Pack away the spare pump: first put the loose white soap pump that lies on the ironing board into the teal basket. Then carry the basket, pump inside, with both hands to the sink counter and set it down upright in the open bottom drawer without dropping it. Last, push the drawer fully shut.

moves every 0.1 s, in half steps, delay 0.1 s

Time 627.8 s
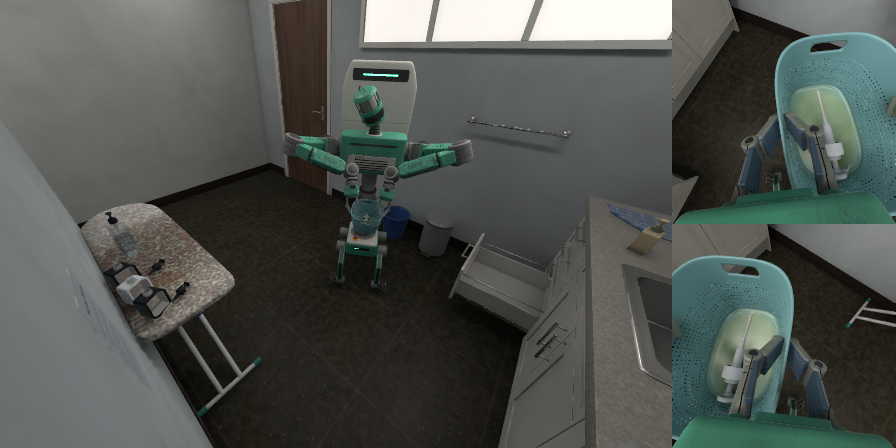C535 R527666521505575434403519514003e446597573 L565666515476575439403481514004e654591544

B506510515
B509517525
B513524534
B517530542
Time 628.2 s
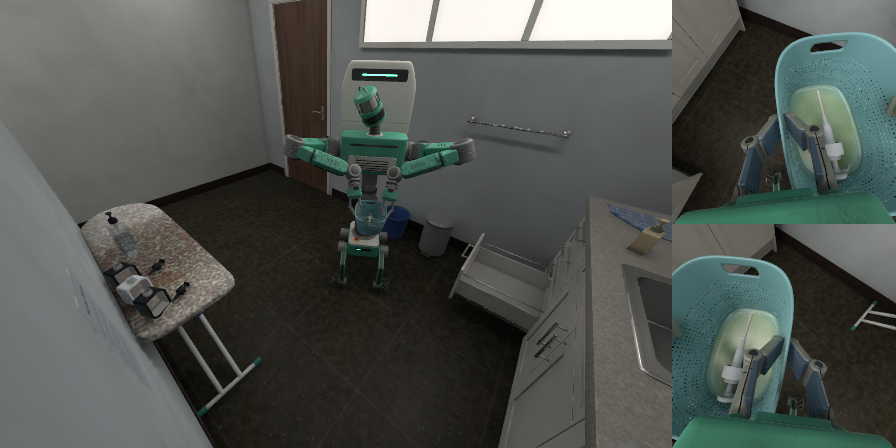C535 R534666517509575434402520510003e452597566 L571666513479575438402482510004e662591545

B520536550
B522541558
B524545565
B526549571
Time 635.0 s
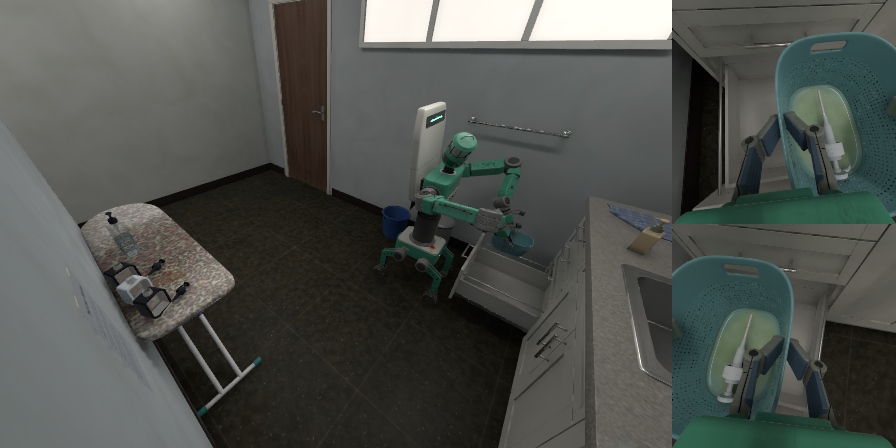C535 R769727532560575472440519422003e683653489 L793728562542576449440481422004e808648655

R534588484 L537588484498502499500
R534590484501502498500 L537588484
R534588484 L536586485
R534588484500502500500 L534586484500500500500
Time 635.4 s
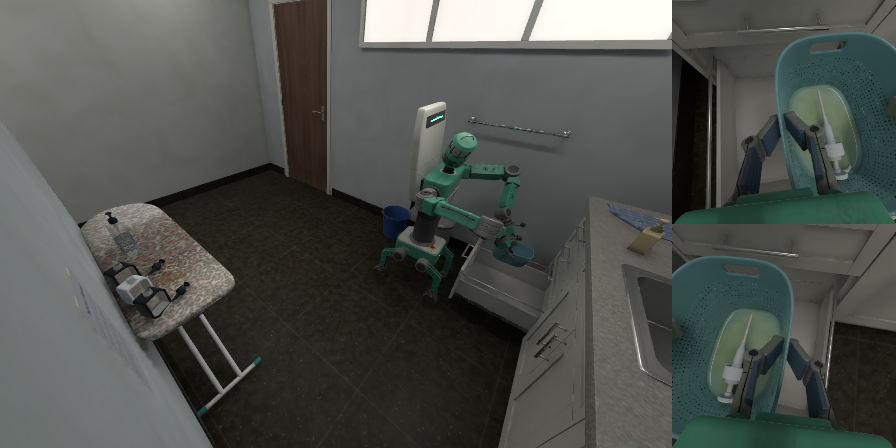C535 R777747528560575472439519423003e689666491 L801747558541575449439481423004e810661652

R535588483 L535588483
R533588482498504499500 L535588483
R532586483 L534586484
R531586485 L533584486500502500500
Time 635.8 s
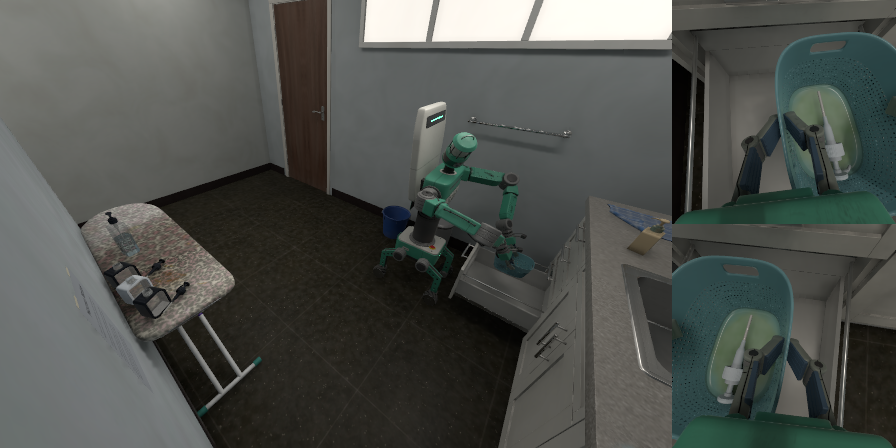C535 R784766525559575471438519424003e695679496 L808766554541576449438481424004e810674648

R528586486 L530584487
R523584488 L525584489
R516582488 L517582491
R510582490501502498500 L511582492
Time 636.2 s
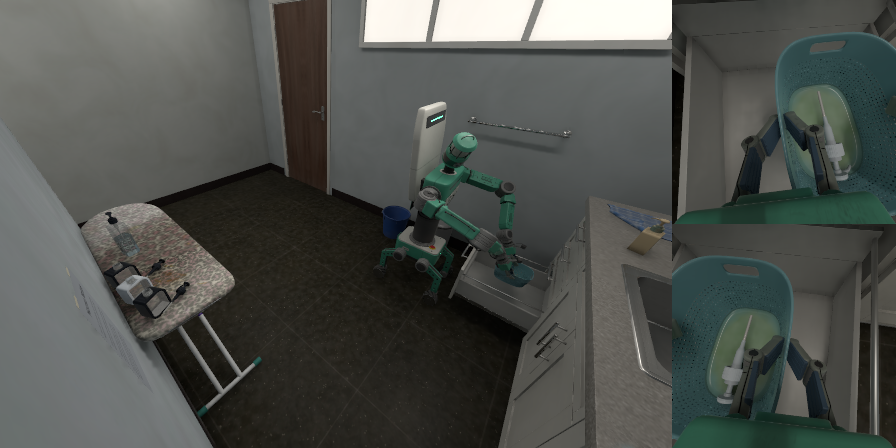C535 R790785522559575471438519424003e699693502 L814785551540576448437481424004e807688644

R508582490 L508580493
R508582490 L507580495
R508578490 L507578495
R507574492498502499500 L507574495
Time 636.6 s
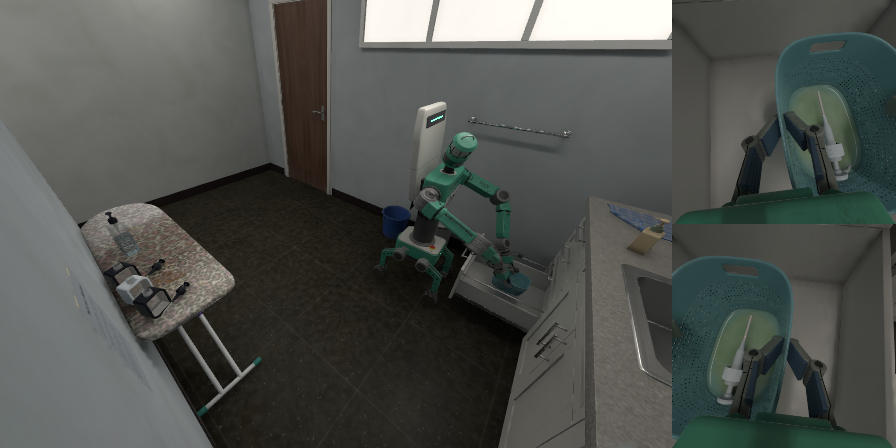C535 R792803520559575471438520424003e700706510 L816803550540576448437481424004e801702640

R505564491 L506564497
R503554495 L504554497
R500540496 L503540499
R499532497 L502532501
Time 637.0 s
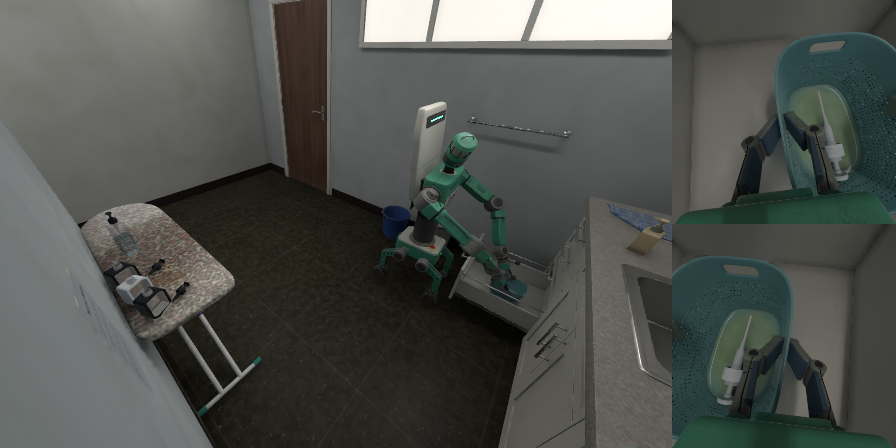C535 R794817519559575471438519424003e701717520 L818817549540576448437481424004e793714637

R499524497 L499522502
R498518499 L501518503
R499510497 L500510500
R498506499 L499506502
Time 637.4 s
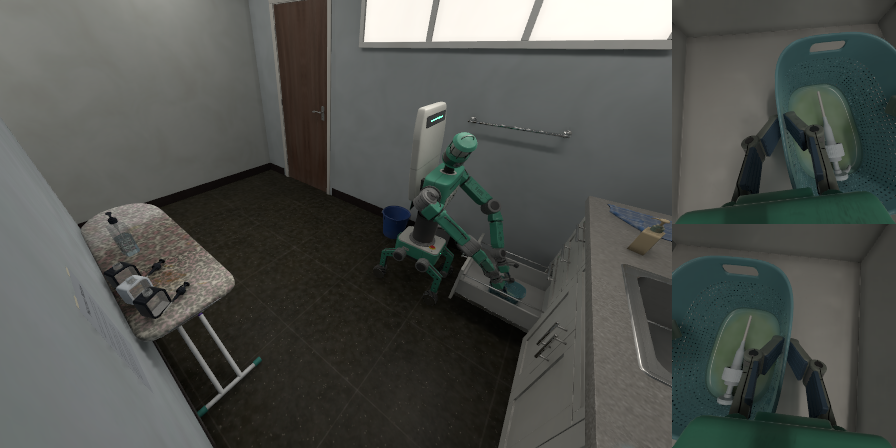C535 R794822519559575470438519424003e701723526 L818822549540575448437481425004e788719635

hold
L498506503
hold
hold
R497502501500500500529 L498504503500500500529
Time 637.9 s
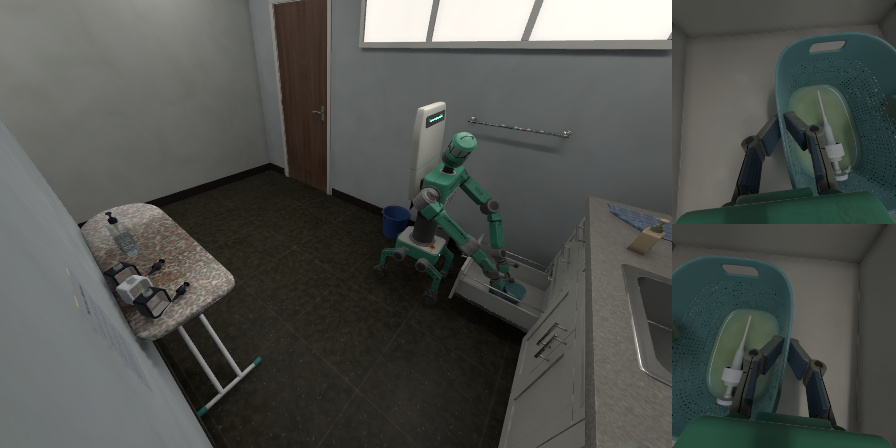C535 R794822519559575470438519424003e701723527 L818822549540575448437481424004e788720635

R497498501 L498500503
hold
hold
hold
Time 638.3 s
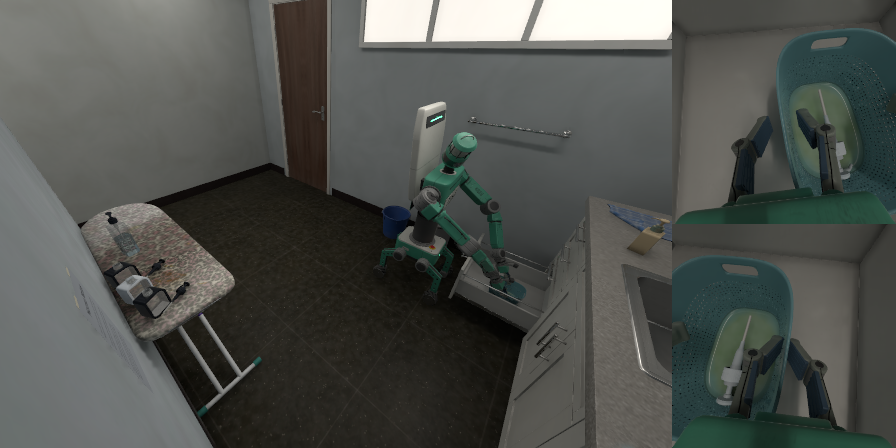C535 R794823519559575470438519424014e701723527 L818823549540575448437481425035e788720635

R499494502 L499492502
R495486502 L500486504
R490476501 L498476508
R483458502 L493460512
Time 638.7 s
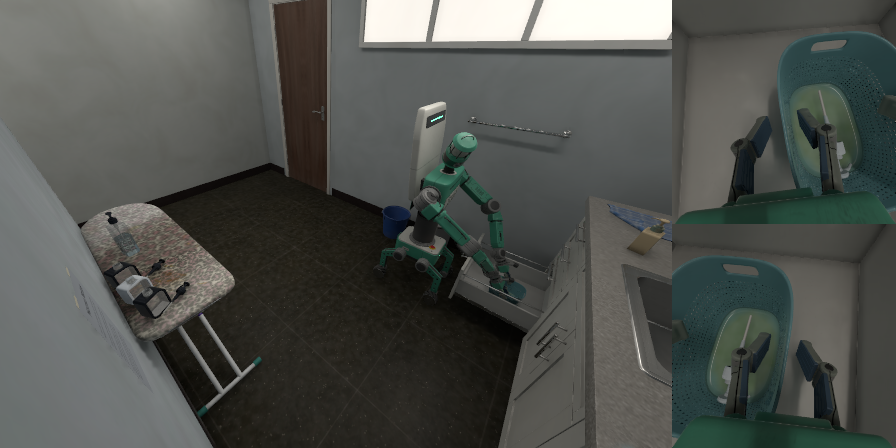C535 R793821519559575470438519424035e701723526 L818821549540575448437481424035e789719636

R475440504 L491444520e542452519
R466424508498498499500 L488428525501500498500e547440526
R455416516496496500495 L483416530500502496504
R445414524492494498500 L475410532501504494500
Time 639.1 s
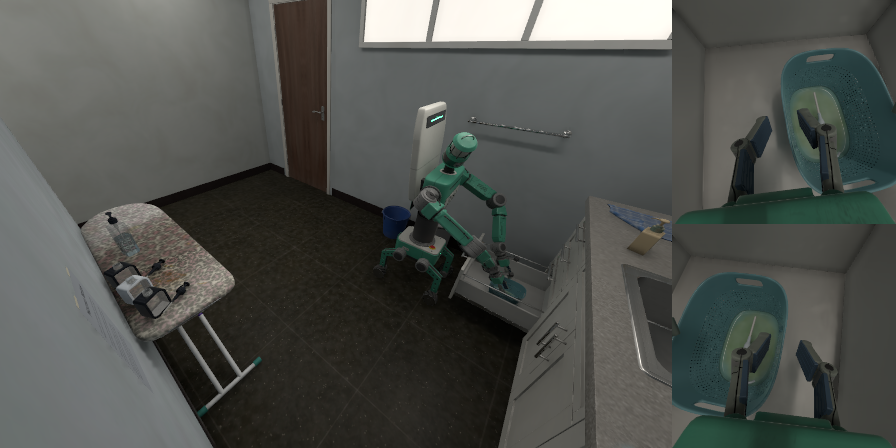C535 R788809520560574470438518423035e698714513 L816809554541575448437482425035e797710641

R437414531488492498492 L471410532500506491508
R433418534486492497500e481448455 L468410533500508488500
R431416537486492497500 L465410533500508488504
R431416537485492498497 L466410532501508487500
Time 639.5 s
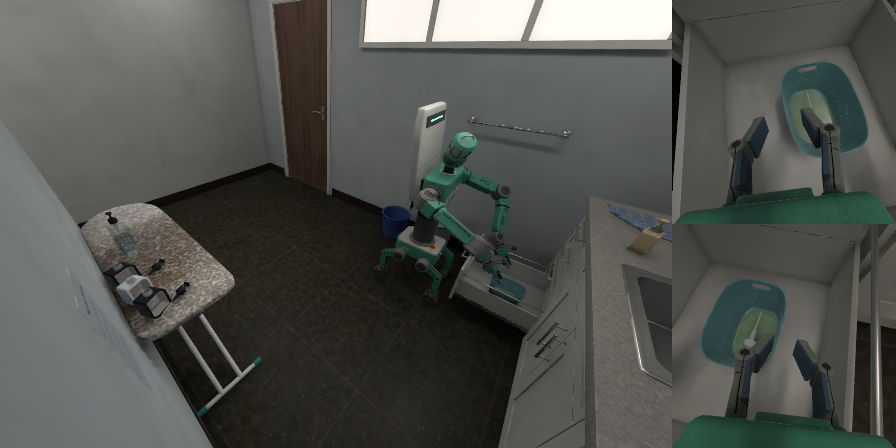C535 R775791527563570467443513419027e693702500 L810791561544572446432486428046e806697650

R431418537485492498493 L466410532501508487504
R431418537484490496500 L464410532501508487500
R430420539484490496496 L464410532498506487504
R428430543486490497500 L466410532498506487500
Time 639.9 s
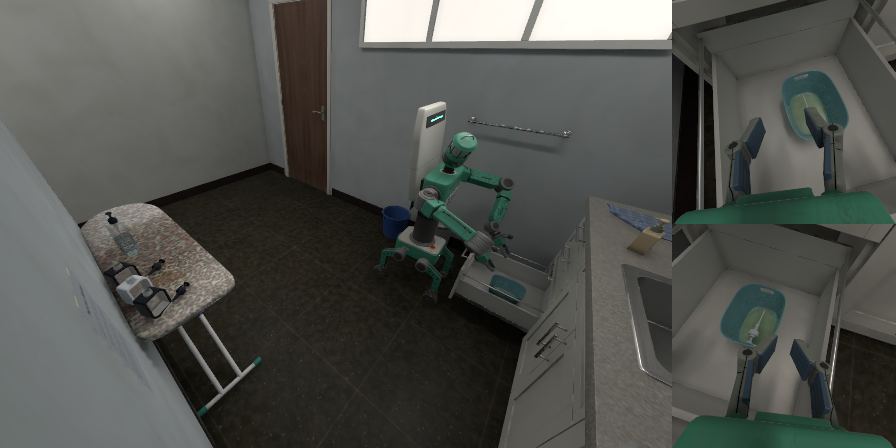C535 R760774535568565464449506414017e689692494 L802772568547568443427493432054e811686656

R424442547488488498495 L467410530501508487500e509442517
R418462553492484498500 L469420526501506489500e506446510
R415480558495480497497 L474434522500506491503
R410496562496478495500 L481456517499504493500
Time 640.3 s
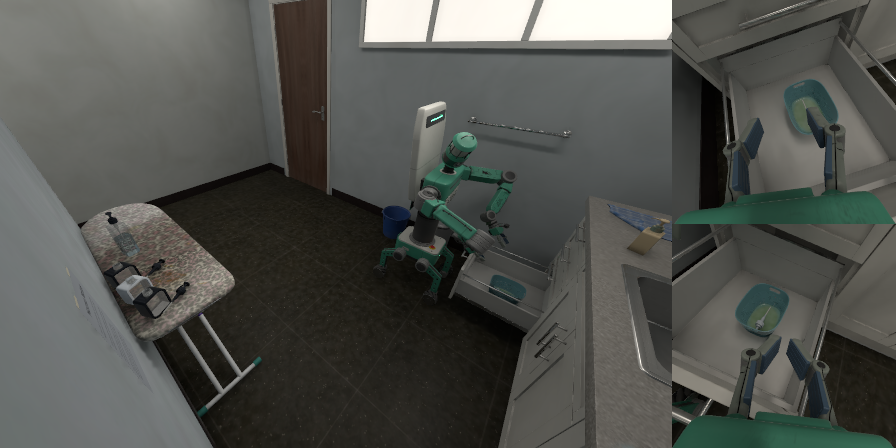C535 R746764544572561466457501410011e688688492 L796756573549564441424498435055e813675661

R409504564496476495494 L490472510500502496500
R415512558497480496500e506540515
R425520548499486497500e507544520 L497494501
R441534529
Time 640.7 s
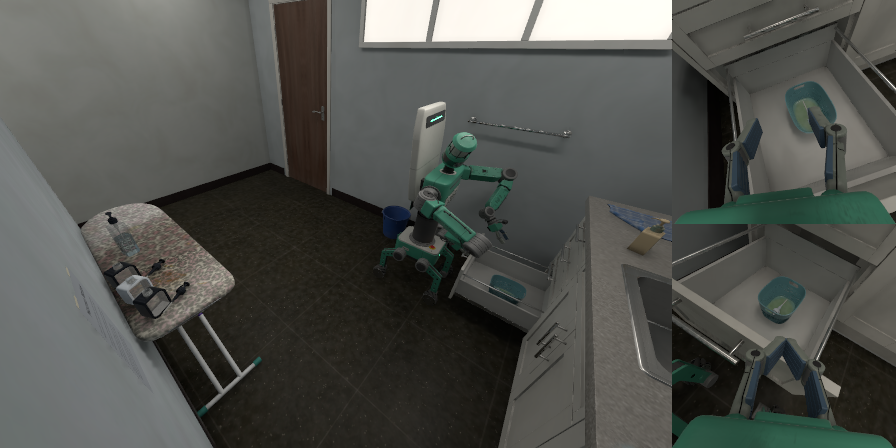C535 R726765557578558478473500404000e688695494 L794750576550562440423500436058e813671662

R457548511501502503500
R471560495501510503500
R477566487503514504500 L500498500
R481562485502514505500
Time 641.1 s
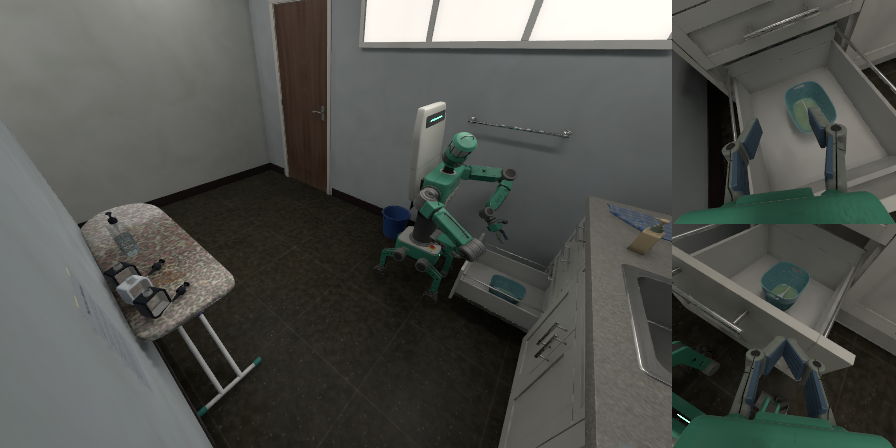C535 R717776559577559476470500405000e686706497 L794750576550562440423500436058e813671662

R484550487500512504500
R490534492501508503500
R493520496502506501500
R497508498
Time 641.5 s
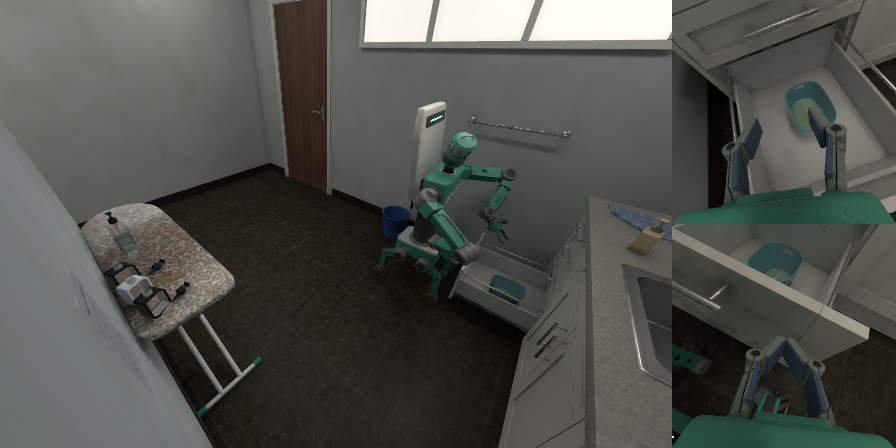C535 R715786556574561470463500407000e682714498 L794750576550562440423500436058e813671662

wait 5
R500498500
hold
hold
hold
R505498496
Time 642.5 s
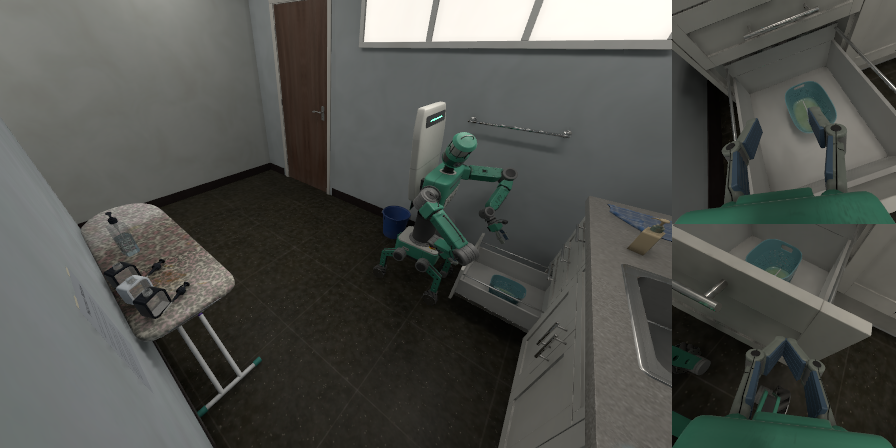C535 R714787556573561470462500408000e682715498 L794750576550562440423500436058e813671662

R509498491
R519496483
R528496474500502500500e506474490
R540498465e507468488
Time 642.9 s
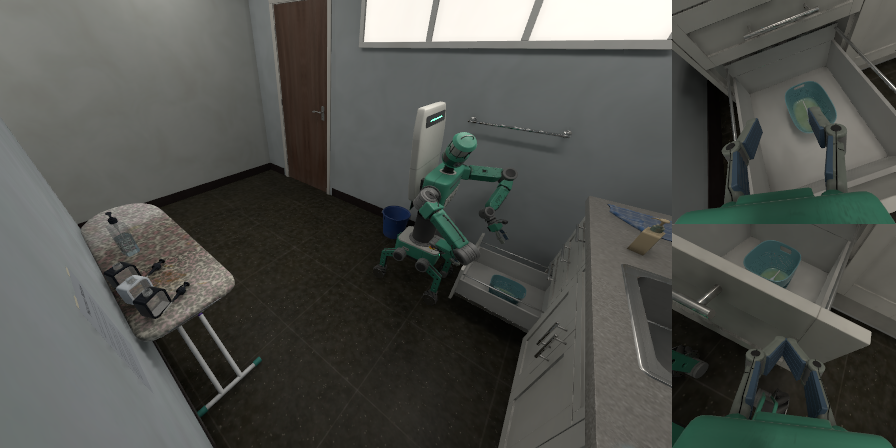C535 R717787554573561470462500408000e682713497 L794750576550562440423500436058e813671662

R550498455498504499500e504464484
R563496444
R576496433497504496500
R580496430498502495500
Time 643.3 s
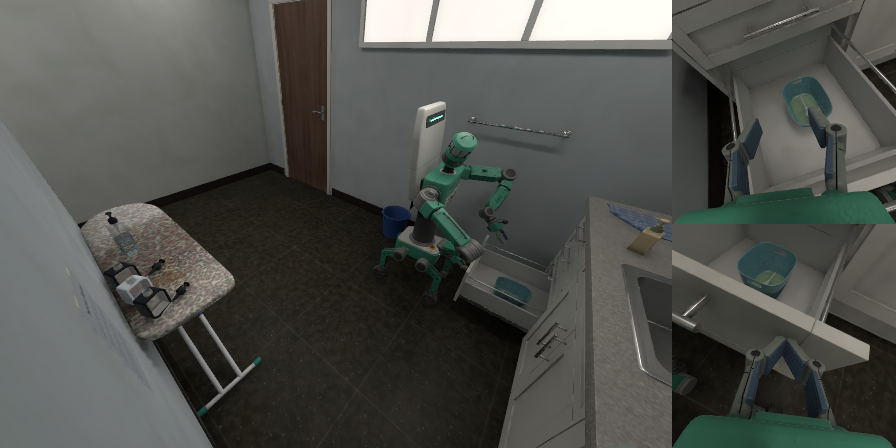C535 R729787544573561468460500408000e683706494 L794750576550562440423500436058e813671662

R578494429497502494500
R579494427496504495500
R581494428497504496500e511472497
R581494428497504496500e514472499
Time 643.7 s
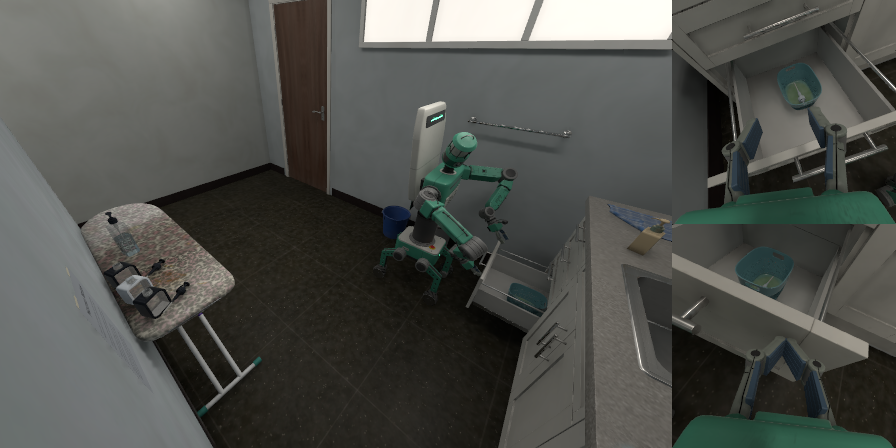C535 R745787530574558466458500409000e683699491 L794750576550562440423500436058e813671662

R581494428498502495500e513476501
R580494430498502495500
R581494428496504495500
R580494430496504495500
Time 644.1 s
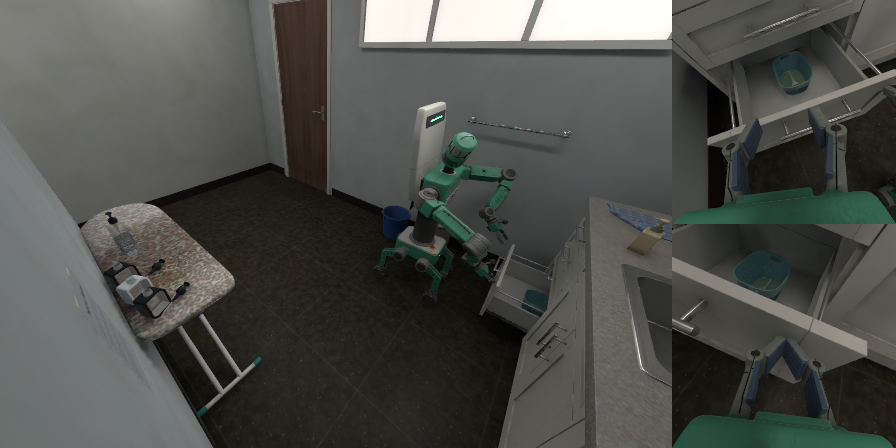C535 R762787516575556464457500410000e685694491 L794750576550562440423500436058e813671662

R579494432
R577494431498502495500
R577494431498502495500
R577494431497504496500
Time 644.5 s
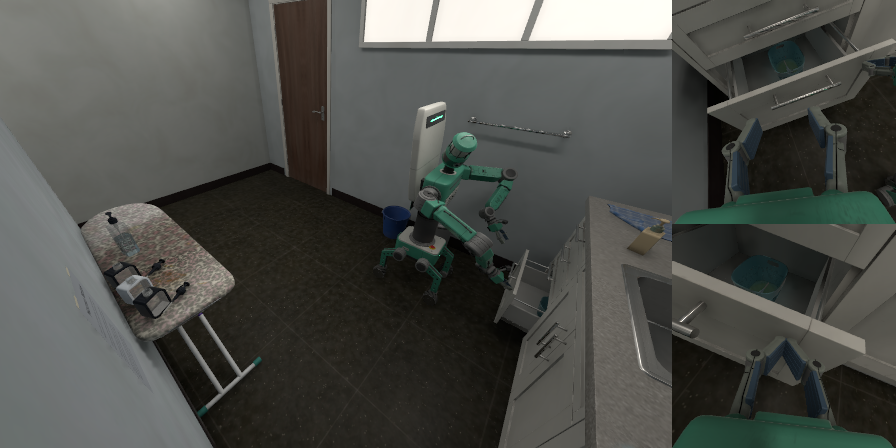C535 R779787501576553462455500411000e689694494 L794750576550562440423500436058e813671662

R576496433497504496500
R573496438497502496500
R567496441497502496500
R557496451
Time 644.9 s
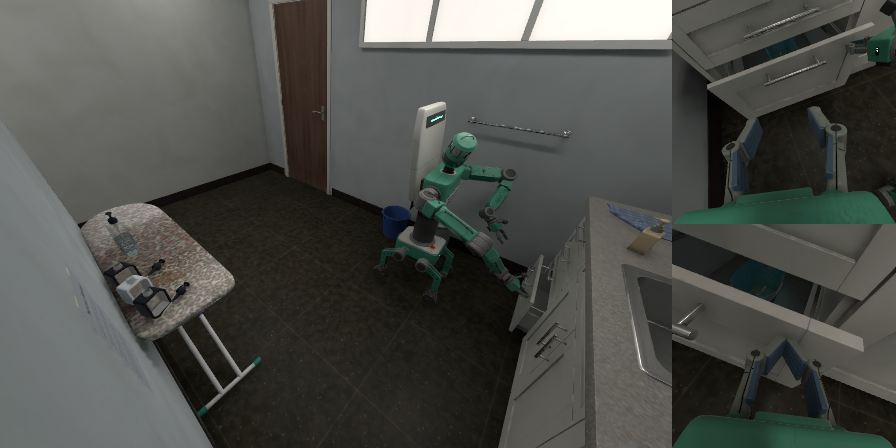C535 R795787488576551460453500412000e694697500 L794750576550562440423500436058e813671662

R546496459
R535494469
R528494474
R523496479
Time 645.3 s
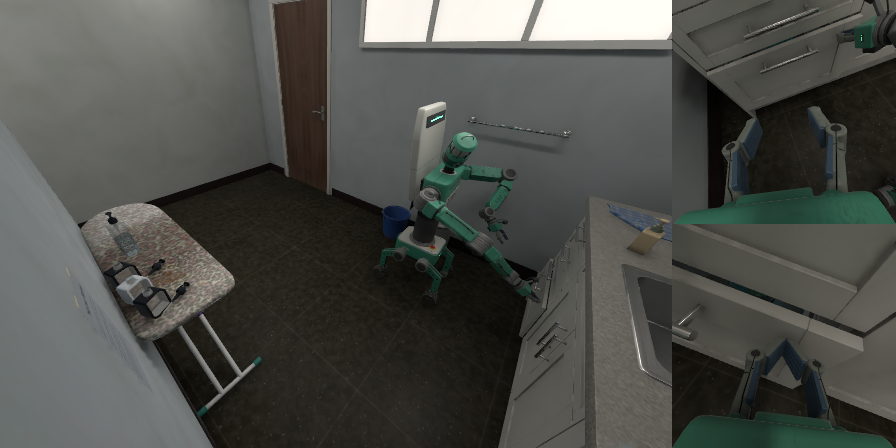C535 R805786479576550459453500412000e699702507 L794750576550562440423500436058e813671662

R519496483
R513496489
R506496494
hold
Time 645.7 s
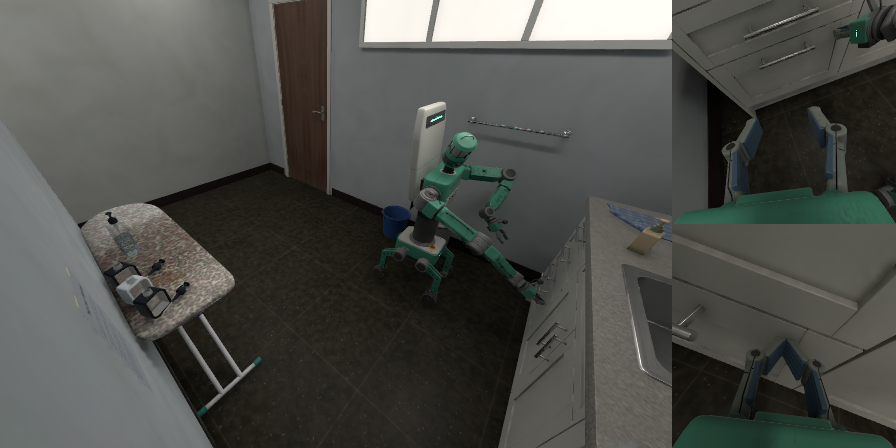C535 R808786477576550459452500412000e702706512 L794750576550562440423500436058e813671662

hold
R498496499
R492492507500500500510
R474486522500500500509e490472472
R457480536500500500528e480454457
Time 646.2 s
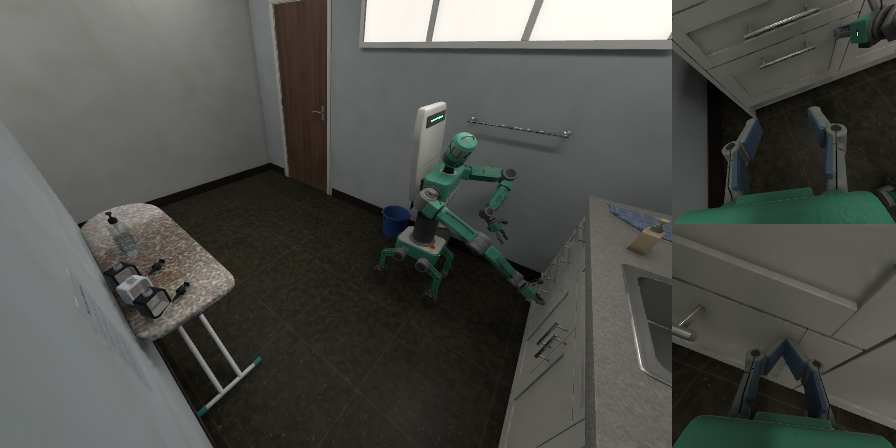C535 R808786477576550459452500412000e701705511 L794750576550562440423500436058e813671662

R443474544502500501500e477446451
R437472552503500504540
R434468557503500506540
R434464557505500507540
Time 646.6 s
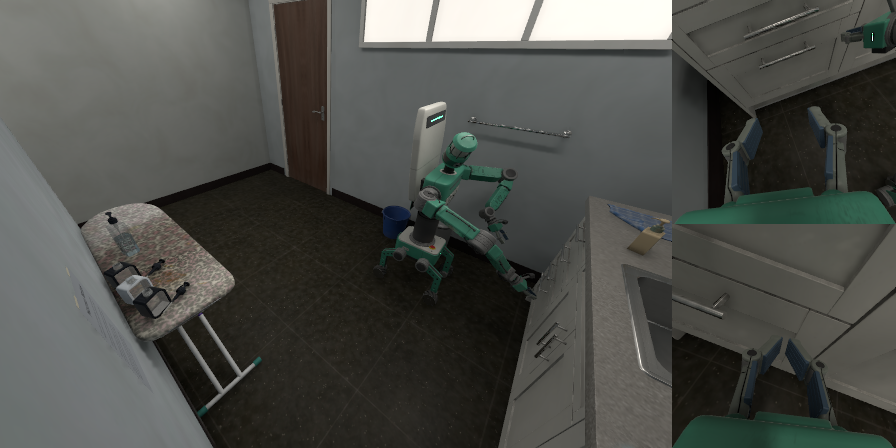C535 R797782486576551459452500412008e697694500 L794750576550562440423500436058e813671662

R440466551505500507540
R449472543503500506540
R463480530
R476486519501500503500
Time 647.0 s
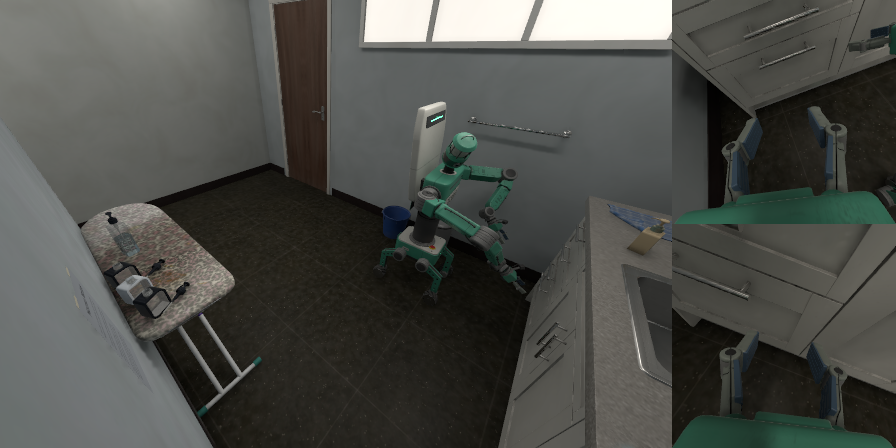C535 R785775496573556461452500412070e692683494 L794750576550562440423500436058e813671662

R488494509
hold
hold
hold
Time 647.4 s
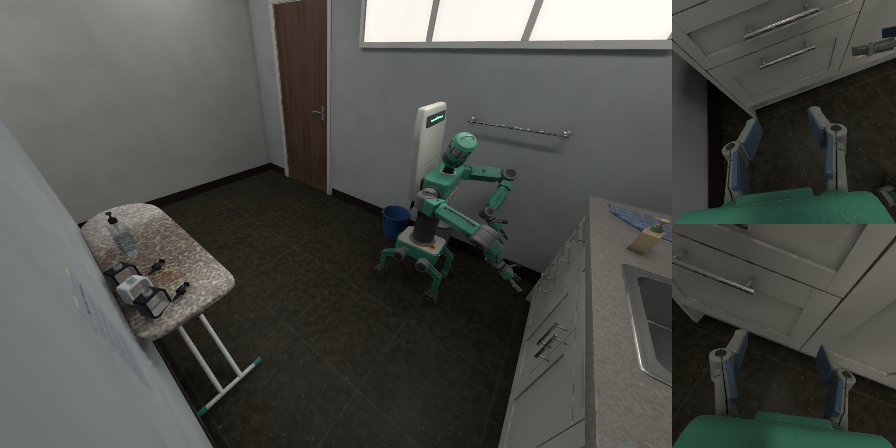C535 R782774499572557461452500412081e691682493 L794750576550562440423500436058e813671662

hold
hold
hold
hold
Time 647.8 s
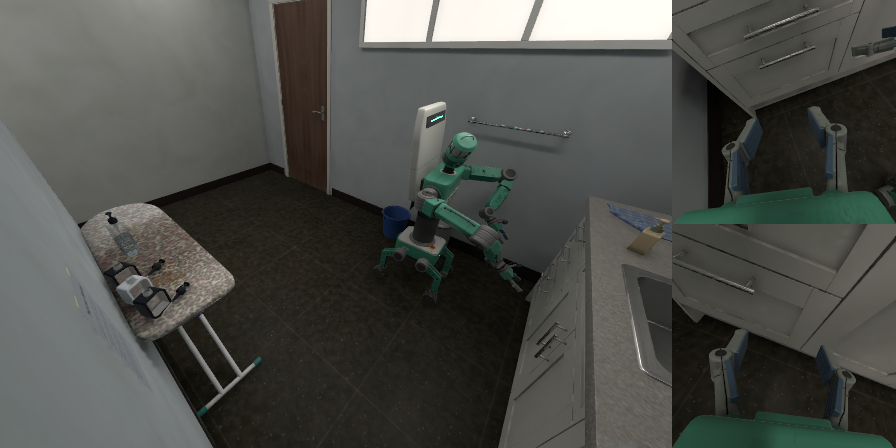C535 R782774499572557461452500412081e691682493 L794750576550562440423500436058e813671662

hold
hold
hold
hold
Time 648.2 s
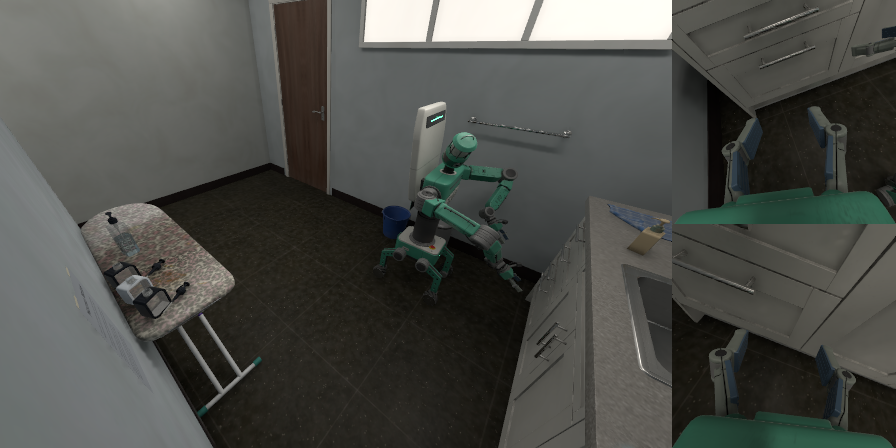C535 R782774499572557461452500412081e691682493 L794750576550562440423500436058e813671662

done
